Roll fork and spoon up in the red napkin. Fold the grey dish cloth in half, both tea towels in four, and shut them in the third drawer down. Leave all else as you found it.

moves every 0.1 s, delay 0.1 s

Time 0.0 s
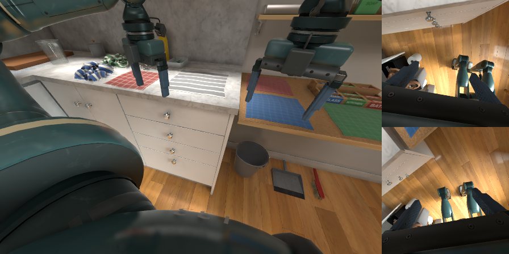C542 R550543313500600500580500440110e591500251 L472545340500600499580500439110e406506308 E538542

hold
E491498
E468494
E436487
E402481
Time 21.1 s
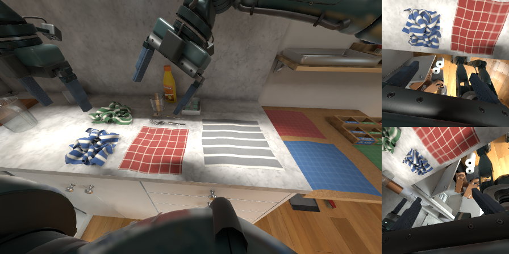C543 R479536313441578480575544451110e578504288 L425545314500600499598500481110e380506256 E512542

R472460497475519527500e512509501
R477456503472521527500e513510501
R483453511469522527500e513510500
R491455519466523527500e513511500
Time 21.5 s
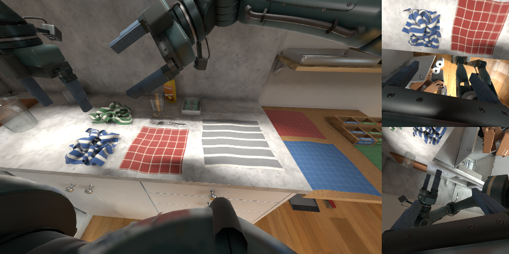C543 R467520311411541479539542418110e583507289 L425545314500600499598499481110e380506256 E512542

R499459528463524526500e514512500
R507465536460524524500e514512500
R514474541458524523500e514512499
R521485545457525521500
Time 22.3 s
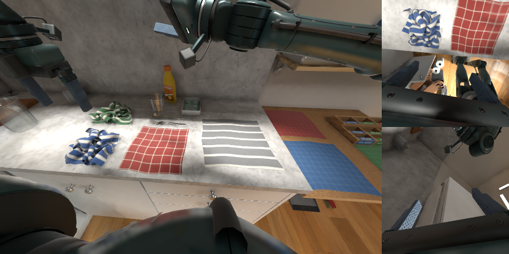C543 R476501342410490543475433430110e594516288 L425545314500600499598499481110e380506256 E512542

R539550527454525510500e512512497
R540558516455524508500e512510496
R540564504456524506500e511510496
R539565493458523503500e510509496
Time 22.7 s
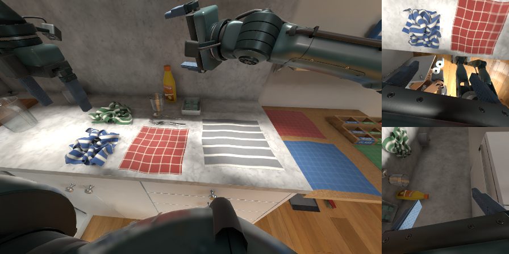C543 R494524354434523572475404508110e601522286 L425545314500600499598499481110e380506256 E512542

R538565482460521500500e510510496
R537562473462520498500e509508496
R535556466464518496500e508507496
R534550460466517494500e507506496
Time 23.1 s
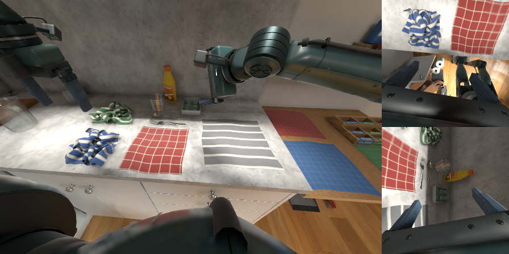C543 R509548347454560566484421560110e604526285 L425545314500600499598499481110e380506256 E512542

R532543457469515492500e507506496
R531536456472513491500e505506497
R529529457474511491500e505506497
R526522458477509491500e505505497
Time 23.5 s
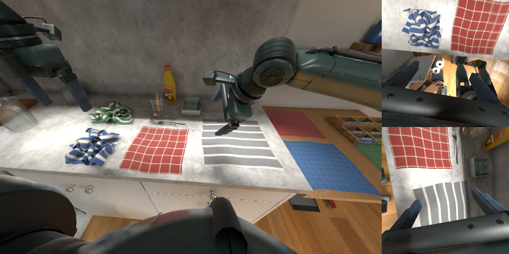C543 R525568327477591536496462593110e608529283 L425545314500600499598499481110e380506256 E512542

R523516462481507491500e505504497
R521511467484506492500e502503498
R518508471486505492500e503502498
R515506477488504493500e502503499
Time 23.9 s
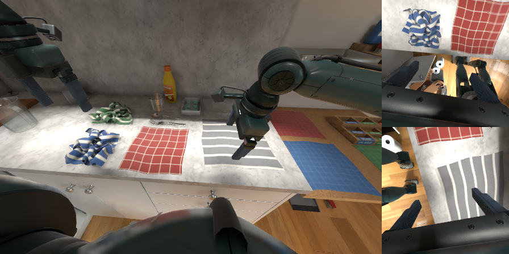C543 R535575312492599512503488599110e610531281 L425545314500600499598500481110e380506256 E512542

R511504482491503495500e502503499
R508502488494501497500
R505501493497500498500
hold
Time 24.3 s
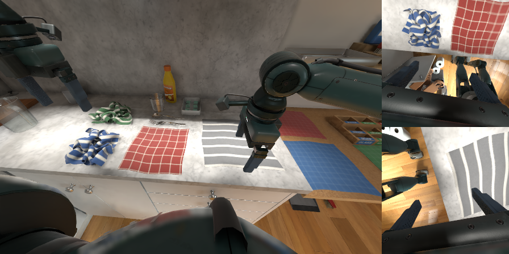C543 R539576305499600501506499600110e611532281 L425545314500600499598500481110e380506256 E512542

hold
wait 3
L499500500
L498501500500500499500
L495503501500501498500
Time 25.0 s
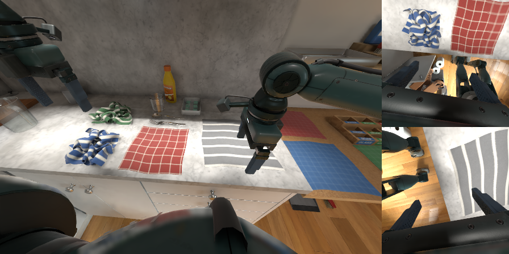C543 R540576305500600500506500600110e611532281 L425545314500600499598500481110e380506256 E512542

L493505501500501497500e495509496
L492507502501502496500e494511494
L491509502501503494500e492517495
L491512503500503493500e491522497
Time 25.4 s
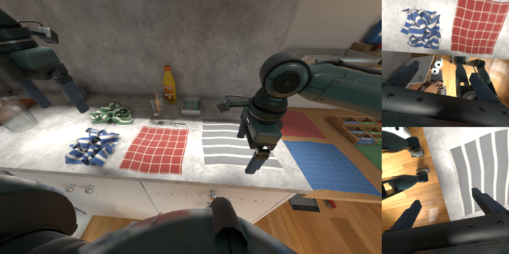C543 R540576305500600500506500600110e611532281 L422547315505600500598495479110e378510254 E512542

L492515504500504493500e491524499
L494517505501507493500e491527499
L497519506501509492500e493529503
L501521507501510492500e495530507
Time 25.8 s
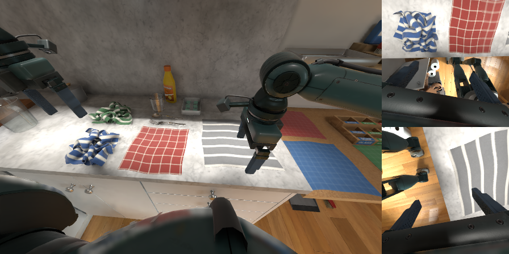C543 R540576305500600500506500600110e611532281 L419553316516599500595485472110e374520254 E512542

L506522509501512492500e496533511
L511522511501514492500e499531517
R500500500 L517522512502516493500e502529521
L522521513503518494500e505529525
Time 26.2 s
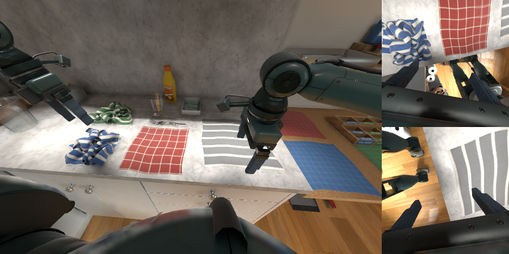C543 R540576305500600500506500600110e611532281 L421562320528596498586474456110e373534258 E512542

Re500499499 L527518514503520496500e508524529
L531516515504522497500e511518532
L535513516505524498500e514512535
L536511515505524500500e517508536
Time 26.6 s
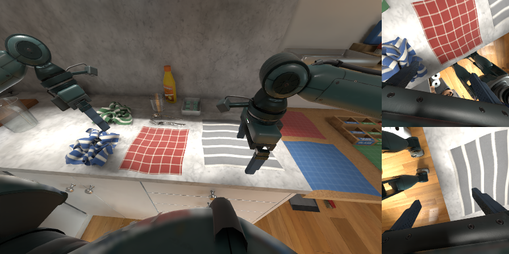C543 R540576305500600500506500600110e611532281 L432570326533594494568471432110e376544270 E512542

L534506513506523502500e518501534
L533504511506523504500e519495533
L530502510506522505500e520493530
L526500510507520506500e519488527
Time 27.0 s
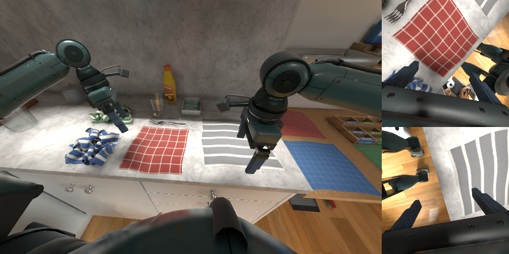C543 R540575305500600500506500600110e611531281 L446573332528596490540479411110e383545285 E512542

L523499509507519507500e518485524
Re500500500 L520497508506517508500e519484521
L517496508506515508500e518482518
L513497507506513508500e514483513
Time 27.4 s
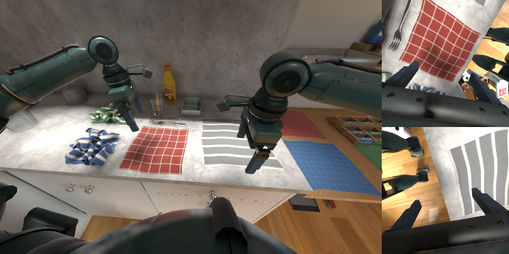C543 R540576305500600500506500600110e611532281 L457573336515599493515490402110e391539296 E512542

L510496506505511507500e512484510
L507496505504509506500e512487509
L505497504503507505500e507490505
L503498503502505503500e505492503
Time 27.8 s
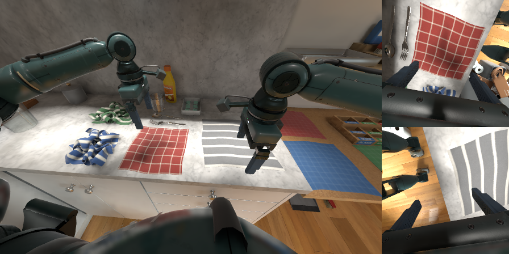C543 R540576305500600500506500600110e611532281 L461572339503600498498498400110e397533301 E512542

hold
hold
L500500500500500501500
hold
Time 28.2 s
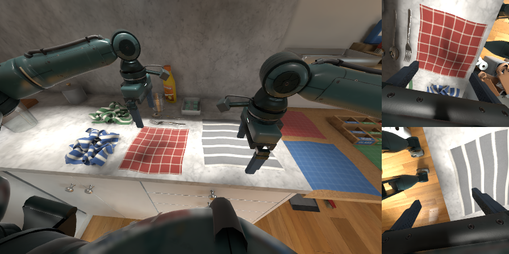C543 R540576305500600500506500600110e611532281 L462571340501600500494500400110e398531301 E512542

hold
L503501509500500500460
L507503519501500500460
L509505524501500500460
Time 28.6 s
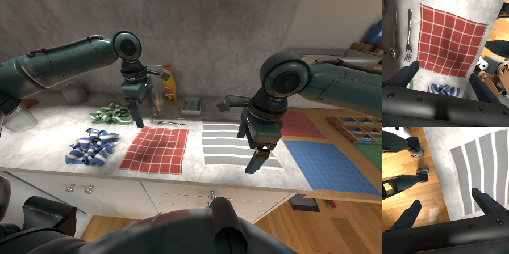C543 R540576305500600500506500600110e611532281 L463571342500600500493500400100e401531304 E512542

L509507527501500500460
L508508529501500499460
L508510532501500499460
L509513534501500500461
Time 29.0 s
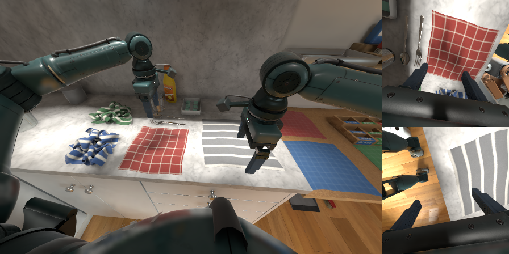C543 R540576305500600500506500600110e611532281 L466574352500600501493501400069e406531308 E512542

L509516536e523503512
L508519536502500500500e524504512
L506520536e523506510
L505522534
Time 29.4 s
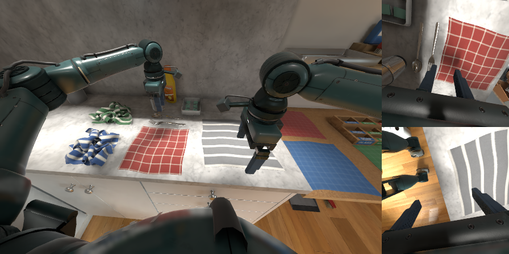C543 R540576305500600500506500600110e611531281 L470582369500600502493502400030e419534315 E512542

L504522531502500500500
L503522527
L501522524
L500522520
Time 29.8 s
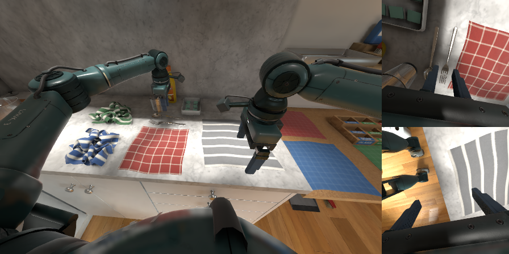C543 R540576305500600500506500600110e611532281 L471591382501600503493503400030e429539318 E512542

L499522517
L499520515
L499518512
L499511507
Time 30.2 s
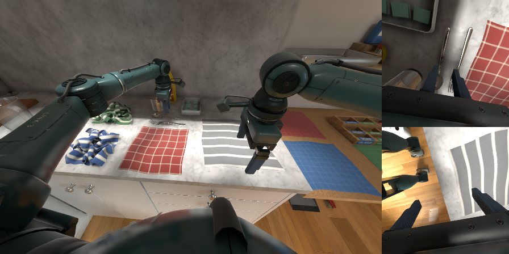C543 R540576305500600500506500600110e611532281 L471599388501600503493504400030e435542320 E512542

hold
hold
hold
hold
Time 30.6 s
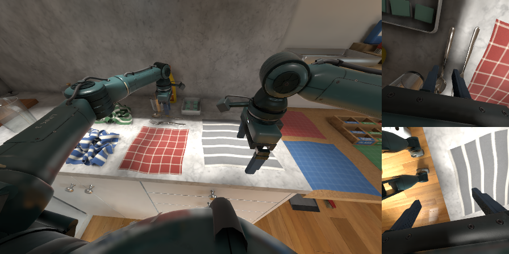C543 R540576305500600500506500600110e611532281 L470602390501600504493504400030e437544320 E512542

L500503500
L500506501499500500500
L501511501
L502513501
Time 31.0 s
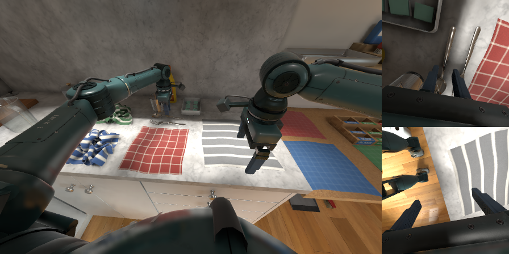C543 R540576305500600500506500600110e611532281 L470604390501600503494503400030e438544320 E512542

L501515501499500501500
L501514501
L501512500
L501508500
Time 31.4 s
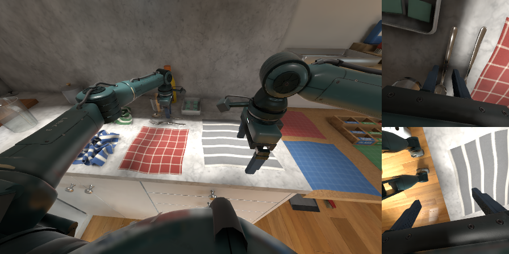C543 R540576305500600500506500600110e611532281 L471610390500600502494502400030e441547320 E512542

L500504500
hold
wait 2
L500499500500500500495
hold
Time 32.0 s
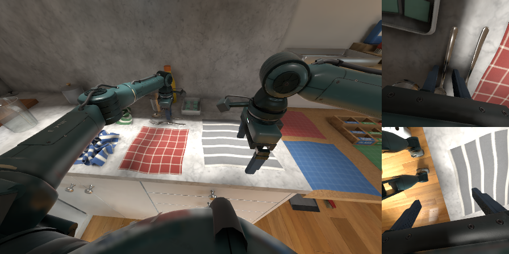C543 R540576305500600500506500600110e611532281 L471612390500600502494502400030e442548320 E512542

L500500500500500500495
L500500500500500500495
hold
L500500500500500500495
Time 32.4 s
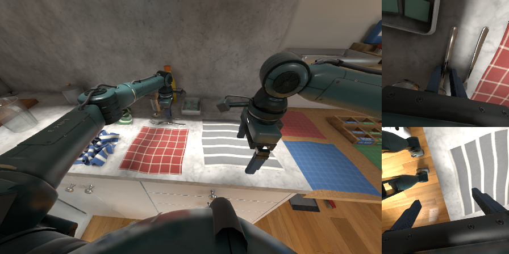C543 R540576305500600500506500600110e611532281 L471611390500600502494502400020e442548320 E512542

hold
L500500500500500500495
hold
L500500500499500500497
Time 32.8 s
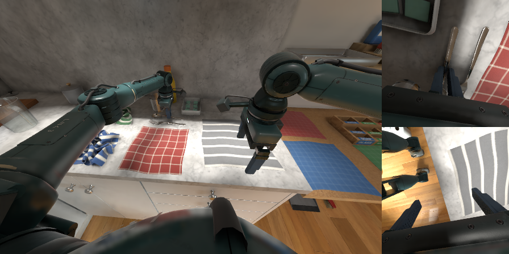C543 R540576305500600500506500600110e611532281 L471611390500600502494502400009e442548320 E512542

hold
L500500500500500500500
hold
L500500500500500500497
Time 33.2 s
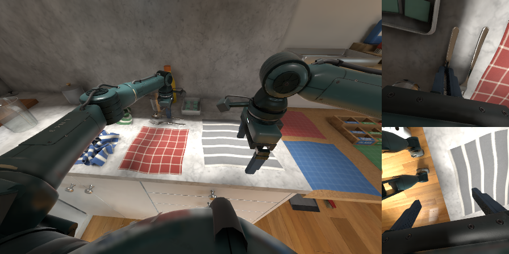C543 R540576305500600500506500600110e611532281 L471611390500600502494501400007e442548320 E512542

hold
hold
L500491499
L500482498
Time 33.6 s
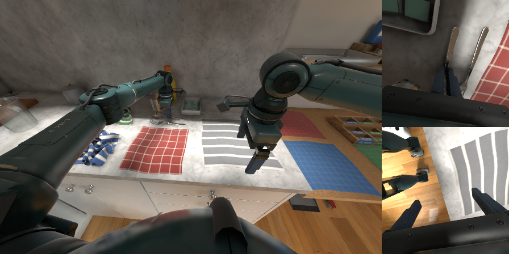C543 R540576305500600500506500600110e611532281 L471611390500600501494501400007e443548320 E512542

L499479497
L500483494e486488498
L499487486
L498490476
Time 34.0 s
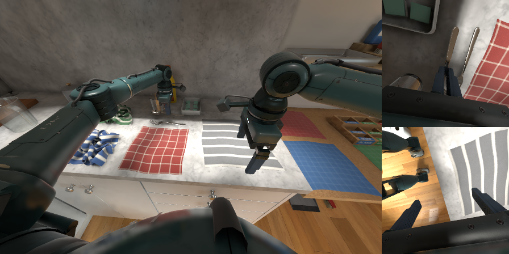C543 R540576305500600500506500600110e611531281 L471604389500600502493502400007e439544320 E512542

L497493465
L496495456499500499500
L496497453
L497499454498500500500
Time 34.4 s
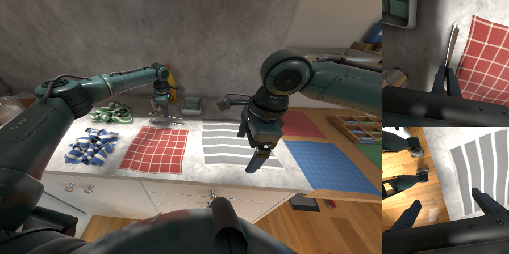C543 R540575305500600500506500600110e611531281 L470600375500600502493502400007e422541316 E512542

L497503459e473499487
L497507465e480499490
L498510471
L498512475
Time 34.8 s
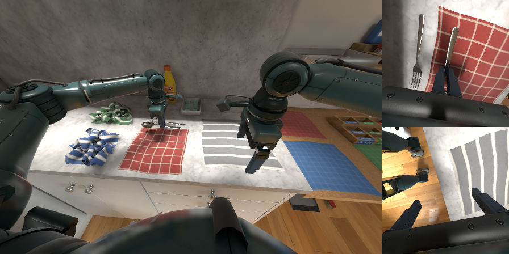C543 R540576305500600500506500600110e611532281 L469601358500600501494501400007e410542310 E512542

L499511479
L499509483
L499505490
hold
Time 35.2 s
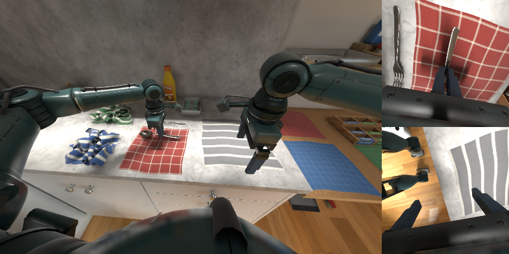C543 R540576305500600500506500600110e611532281 L468606348500600500494500400007e405544307 E512542

hold
hold
L501503500
L500505500
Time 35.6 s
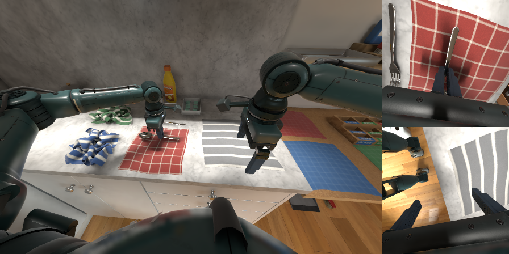C543 R540576305500600500506500600110e611532281 L468606347500600500494500400007e405544307 E512542

L500508500
L500509500
L501509500
L500506500
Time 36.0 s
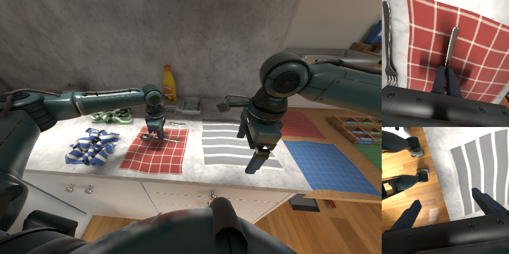C543 R540576305500600500506500600110e611532281 L468610347500600500494500400007e405545307 E512542

L500503500
hold
hold
L500501500500500500521
hold
